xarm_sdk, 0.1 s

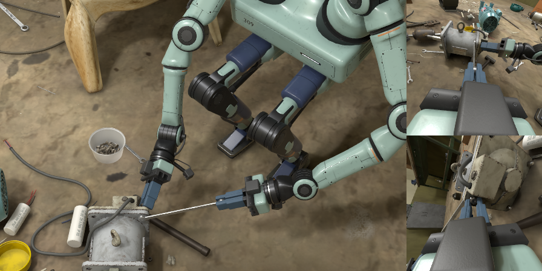R 458 -65 145, 86 42 -28, 4 -60 -80, 15. L 355 110 221, 64 -67 -37, -72 -69 1, 7. Camera 1221 717 1671, -52 -41 -75, -66 75 5
right.set_servo_cartesian([458.3, -65.0, 144.8, -109.0, -32.4, -53.5])
right.set_gripper_position(132)
left.set_servo_cartesian([355.5, 110.4, 220.6, 179.1, -68.5, -45.5])
left.set_gripper_position(66)

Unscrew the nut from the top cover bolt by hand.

right.set_servo_cartesian([456.5, -64.8, 144.6, -108.9, -32.1, -53.5])
right.set_gripper_position(0)
left.set_servo_cartesian([369.1, 93.1, 265.7, 179.0, -56.8, -46.4])
left.set_gripper_position(0)
